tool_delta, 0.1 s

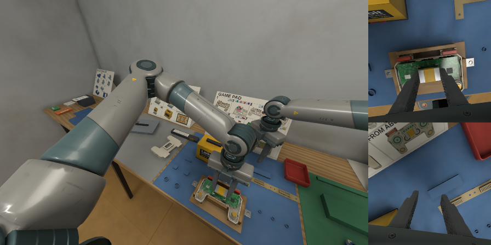R 337 463 400, 0 100 0, 35 0 -94, 49. L 142 481 246, 0 100 0, 86 0 -52, 45. Base. Camera 545, 0 56 83, 100 0 0

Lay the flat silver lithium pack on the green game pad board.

R499500500500500500500 L500500501500500501498 B500500500
